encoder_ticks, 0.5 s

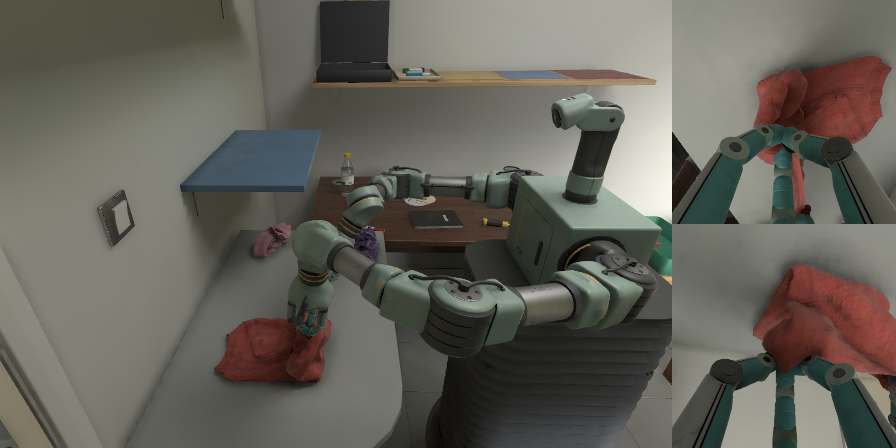R joints 85 21 -77 96 -148 92 143, 624 -5 933, 53 25 -81, 1 95 30, 1, tips 0 -9 147, 3 8 145, -5 5 148. L joints 101 29 -95 74 -113 100 33, 624 175 938, 13 -9 -99, 93 35 9, 0, tips 0 5 147, 6 -2 148, -10 -7 148. Torso joints 270. Base. Camera 518 807 1543, 5 -88 -48, -100 -5 -2
3020,2288,1169,3146,364,3099,3673,1,0,-9,147,3,8,145,-5,5,148,3200,2380,962,2889,758,3191,2429,0,0,5,147,6,-2,148,-10,-7,148,270,0,0,2048

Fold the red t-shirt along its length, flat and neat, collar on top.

3085,2292,1186,3034,596,3227,3500,31,0,17,130,-21,-12,123,25,-14,119,3259,2364,910,2901,777,3305,2393,34,0,-20,130,-25,14,120,23,14,120,270,0,0,2048
